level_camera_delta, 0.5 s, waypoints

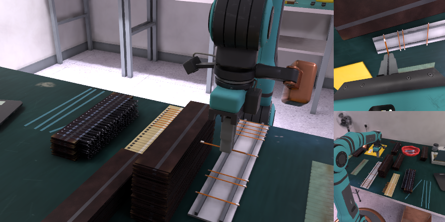R 114 336 511, 0 100 -1, 43 0 91, 2. Camera 470, 1 47 88, 100 -1 0

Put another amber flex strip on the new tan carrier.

R430463604501500500498
